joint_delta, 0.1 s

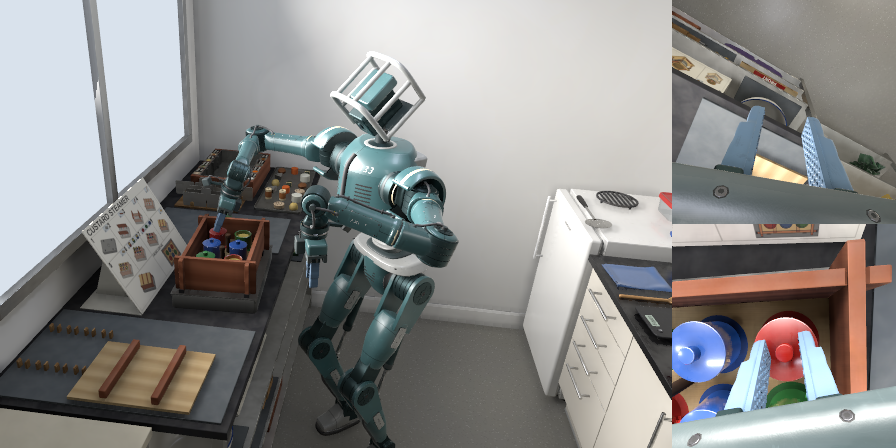R joints 82 65 -87 120 -115 85 83, 448 -296 960, 31 -15 -94, -45 -90 0, 26. L joints 96 59 -78 101 96 -106 21, 448 302 1087, 0 0 -100, 37 93 0, 34. Torso joints 414. Base. Camera 1108 1330 1838, -52 -73 -44, -83 55 6

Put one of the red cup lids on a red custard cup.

R500500500499500500500503 B500500500
